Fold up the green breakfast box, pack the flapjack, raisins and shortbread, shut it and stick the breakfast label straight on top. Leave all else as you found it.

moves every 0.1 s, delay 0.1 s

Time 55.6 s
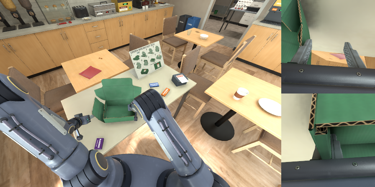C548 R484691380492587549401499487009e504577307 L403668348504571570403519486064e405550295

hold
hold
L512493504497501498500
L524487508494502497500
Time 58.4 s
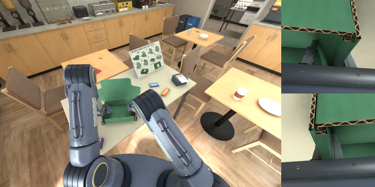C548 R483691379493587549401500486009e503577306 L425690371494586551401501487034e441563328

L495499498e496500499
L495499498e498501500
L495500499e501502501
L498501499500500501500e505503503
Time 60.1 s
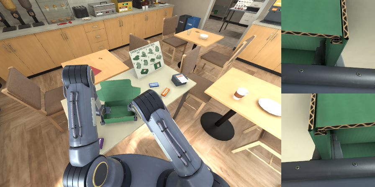C548 R483691380493587550401500486009e502577307 L424691372493586550401500486010e438564329

hold
hold
hold
hold
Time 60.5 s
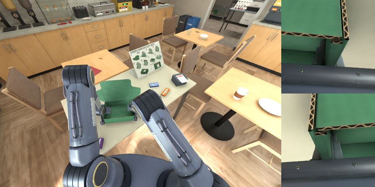C548 R483691380493586550401500486009e502577307 L424691372493587549401500486010e438564329

R502502500502499500527 L501507501503500500526
R502501500 L501504501
R502500500 L501501501
R502499500 L501499501
R502498499 L502497501
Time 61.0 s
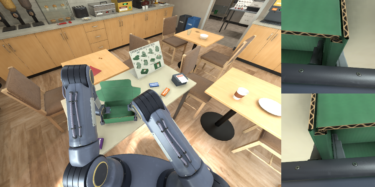C548 R483690380493586550401500486021e502576306 L424691371493587549401500486025e438563328

R502496499 L502495500
R502489498 L502489499
R501480497 L501480497
R501468495e514476494 L501468496
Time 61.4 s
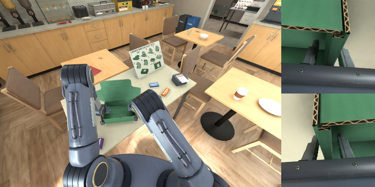C549 R484688379493586551401500486036e502575304 L424688371493586550401500486036e439561326

R500459495 L501459495
R502454495 L502454494
R505456494499502500500 L503452492500501500500
R527472492497508502500 L510451482498503500500
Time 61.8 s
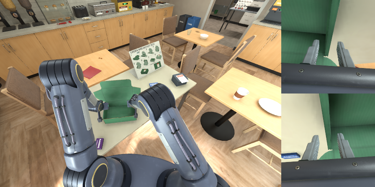C548 R484673378493586551401500486036e509563300 L424673369493586551401500486036e437549313

R550493490495514503500 L518451471496506500500
R563505489493517504500 L523452466495508501500
R562505489493517504500 L523452465495508501500
R563505489493518504500 L524452465494508500500
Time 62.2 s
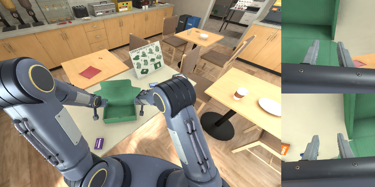C548 R501667374498589546400496503036e520555300 L430652359497588548400499494036e434535288

R563505488493518504500 L524452464494508499500
R563505488493518504500 L522452463494508500500e436522442
R560504488494517504500 L520453464495507501500e448526457
R562505489494518504500 L521451465495507501500e460525469
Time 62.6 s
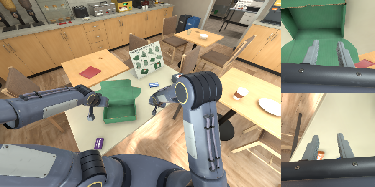C548 R528669370503593537405492529036e536552302 L440632345503591540400500506036e413538259

R563505488493518504500 L522453467495507500500e470522481
R563504488493518504500 L514470478496505500500
R561504488493518504500 L506489491
R560505489493517503500
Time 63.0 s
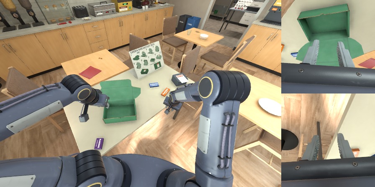C548 R554671365506596526416490554036e554551303 L447615333505594534401500515036e399547249

R560505489493517503500
R562504488493518504500
R560503488494518504500
R560504488494518504500
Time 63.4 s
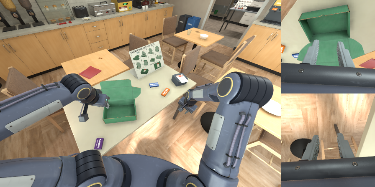C548 R579673361505599514434493575036e569554303 L447614332505594534401500515036e399547249

R561504488493518504500
R560504488493517504500
R555504489494516503500
R535503493496510502500
